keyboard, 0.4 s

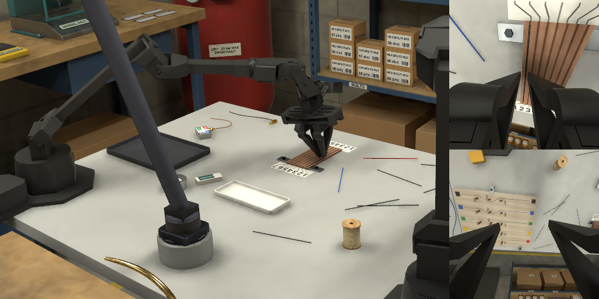R 377 428 1206, -5 100 0, -82 -4 57, 66. L 171 684 1565, 24 97 -1, -71 18 68, 10. Camera 1565, -3 39 92, 100 7 0

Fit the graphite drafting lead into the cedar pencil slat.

L> a6 r46 s1 l1 z20
